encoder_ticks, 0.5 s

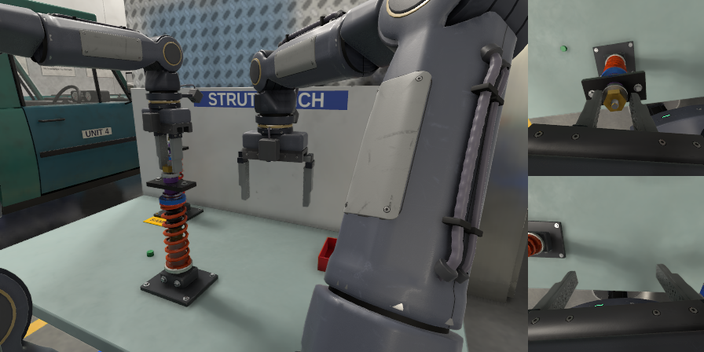R joints -17 30 23 82 -27 84 45, 445 -35 259, 0 0 -100, 0 -100 0, 110. L joints -9 18 7 79 -21 88 -4, 464 208 297, 0 0 -100, -35 -94 0, 38. Torso joints 410. Base. Camera -92 -199 455, 91 32 -27, 33 -95 -1
1853,2392,2314,2976,1739,3009,2560,110,1950,2252,2123,2948,1806,3055,2001,38,410,0,0,2048

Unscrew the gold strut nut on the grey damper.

1853,2392,2314,2976,1739,3010,2560,110,2044,2259,2255,2947,1764,3071,1302,38,410,0,0,2048
